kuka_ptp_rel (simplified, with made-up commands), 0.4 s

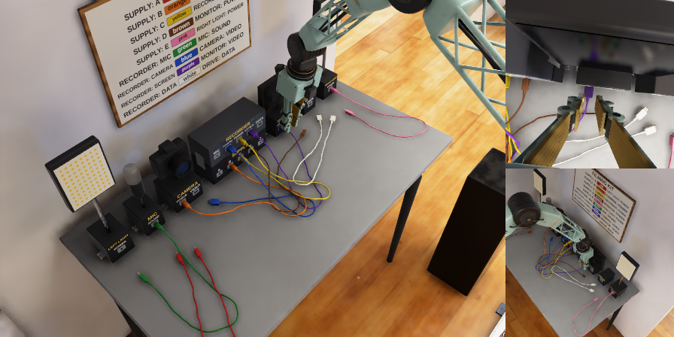R joints 12 60 80 4 30 -14, 992 -198 73, 18 0 -98, -1 -100 0, 26. Torso joints 221. Base. Camera 211 726 1168, 49 -46 -74, -72 -69 -4

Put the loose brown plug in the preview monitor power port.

PTP_REL {A1 -0.54, A2 -0.73, A3 1.20, A4 -4.97, A5 -0.74, A6 19.35}
GRIP(21.8)
